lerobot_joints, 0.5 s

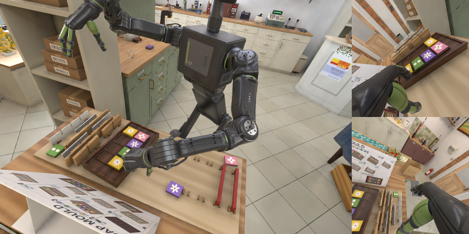R joints 101 22 -61 78 -118 102 -133, 578 -105 420, 0 0 -100, 100 0 0, 96, tips 15 -12 123, 21 106 124, 4 106 125, -13 107 122, -28 104 102. L joints 58 36 -49 66 90 -71 -53, 581 202 81, 0 -5 -100, -36 93 -4, 69, tips 15 -5 124, 24 -89 125, 7 -90 126, -10 -41 63, -21 -38 57. Torso joints 457. Base. Camera 763 527 647, -56 -53 -64, -74 67 10
{"right_j1.pos": 101.0, "right_j2.pos": 22.0, "right_j3.pos": -61.1, "right_j4.pos": 78.4, "right_j5.pos": -117.8, "right_j6.pos": 101.7, "right_j7.pos": -132.7, "right_grip.pos": 100, "right_thumb_x.pos": 14.9, "right_thumb_y.pos": -12.0, "right_thumb_z.pos": 123.1, "right_index_x.pos": 21.1, "right_index_y.pos": 105.6, "right_index_z.pos": 124.2, "right_middle_x.pos": 3.9, "right_middle_y.pos": 106.3, "right_middle_z.pos": 125.3, "right_ring_x.pos": -12.6, "right_ring_y.pos": 106.7, "right_ring_z.pos": 121.6, "right_little_x.pos": -28.2, "right_little_y.pos": 104.3, "right_little_z.pos": 102.2, "left_j1.pos": 57.6, "left_j2.pos": 35.8, "left_j3.pos": -49.5, "left_j4.pos": 66.0, "left_j5.pos": 89.5, "left_j6.pos": -71.3, "left_j7.pos": -53.1, "left_grip.pos": 72, "left_thumb_x.pos": 15.3, "left_thumb_y.pos": -4.7, "left_thumb_z.pos": 124.5, "left_index_x.pos": 24.3, "left_index_y.pos": -88.7, "left_index_z.pos": 125.4, "left_middle_x.pos": 6.7, "left_middle_y.pos": -89.6, "left_middle_z.pos": 125.6, "left_ring_x.pos": -9.8, "left_ring_y.pos": -41.3, "left_ring_z.pos": 63.3, "left_little_x.pos": -21.5, "left_little_y.pos": -38.5, "left_little_z.pos": 56.8, "t1.pos": 456.5, "forward.pos": 0.0, "left.pos": 0.0, "turn_left.pos": 0.0}

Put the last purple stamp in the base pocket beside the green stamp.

{"right_j1.pos": 101.1, "right_j2.pos": 21.9, "right_j3.pos": -61.1, "right_j4.pos": 78.2, "right_j5.pos": -117.8, "right_j6.pos": 101.7, "right_j7.pos": -132.8, "right_grip.pos": 100, "right_thumb_x.pos": 14.9, "right_thumb_y.pos": -12.0, "right_thumb_z.pos": 123.1, "right_index_x.pos": 21.1, "right_index_y.pos": 105.6, "right_index_z.pos": 124.3, "right_middle_x.pos": 3.9, "right_middle_y.pos": 106.3, "right_middle_z.pos": 125.3, "right_ring_x.pos": -12.6, "right_ring_y.pos": 106.7, "right_ring_z.pos": 121.6, "right_little_x.pos": -28.2, "right_little_y.pos": 104.3, "right_little_z.pos": 102.2, "left_j1.pos": 50.3, "left_j2.pos": 51.2, "left_j3.pos": -46.2, "left_j4.pos": 74.1, "left_j5.pos": 95.8, "left_j6.pos": -72.2, "left_j7.pos": -58.9, "left_grip.pos": 73, "left_thumb_x.pos": 15.4, "left_thumb_y.pos": -4.4, "left_thumb_z.pos": 124.5, "left_index_x.pos": 24.2, "left_index_y.pos": -89.0, "left_index_z.pos": 125.4, "left_middle_x.pos": 6.6, "left_middle_y.pos": -89.8, "left_middle_z.pos": 125.7, "left_ring_x.pos": -9.8, "left_ring_y.pos": -40.0, "left_ring_z.pos": 65.5, "left_little_x.pos": -20.9, "left_little_y.pos": -38.4, "left_little_z.pos": 58.6, "t1.pos": 455.7, "forward.pos": 0.1, "left.pos": 0.0, "turn_left.pos": 0.0}
